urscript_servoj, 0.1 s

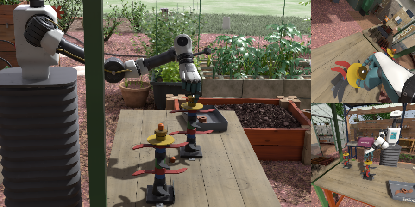R joints 56 3 54 -36 -102 71, 610 -360 239, 0 1 -100, 11 -99 -1, 29, tips 13 16 124, 15 76 125, 7 44 65, -10 42 57, -22 41 51. Torso joints 448. Base. Camera 193 -2081 788, 15 94 -31, 99 -15 1
servoj([0.9846, 0.0487, 0.9483, -0.6216, -1.7762, 1.2389])
rq_move(177)
set_thumb([0.013, 0.016, 0.124])
set_index([0.015, 0.076, 0.125])
set_middle([0.007, 0.044, 0.065])
set_ring([-0.010, 0.042, 0.057])
set_little([-0.022, 0.041, 0.051])
set_torso([0.448])
set_base([0.000, 0.000, 0.0000])

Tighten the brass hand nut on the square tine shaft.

servoj([0.8536, 0.0950, 1.2322, -0.4499, -1.6697, 0.8040])
rq_move(175)
set_thumb([0.015, 0.016, 0.124])
set_index([0.015, 0.079, 0.125])
set_middle([0.007, 0.043, 0.072])
set_ring([-0.010, 0.041, 0.061])
set_little([-0.022, 0.040, 0.055])
set_base([0.000, 0.000, -0.0003])
